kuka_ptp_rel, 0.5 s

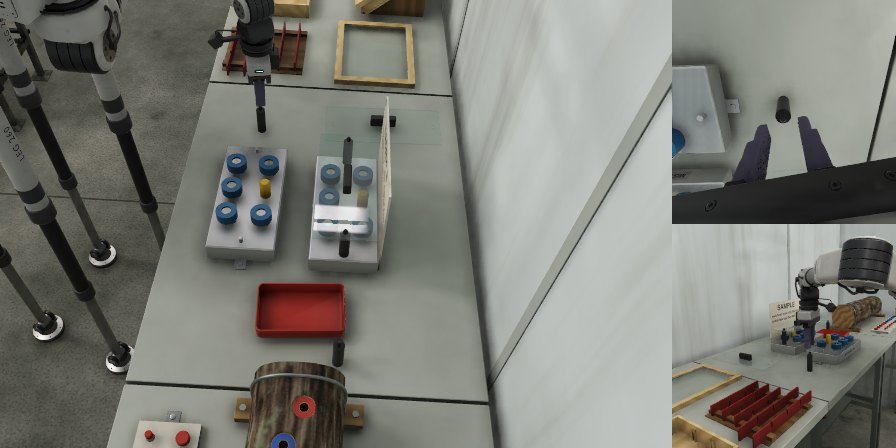R joints -105 101 87 137 80 84 120, 506 191 105, -1 0 -100, -48 88 0, 31. Torso joints 629. Base. Camera 988 -749 968, -18 60 -78, 94 34 4

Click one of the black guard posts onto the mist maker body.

PTP_REL {A1 0.54, A2 -2.09, A3 5.33, A4 0.82, A5 5.70, A6 -2.60, A7 -1.63}
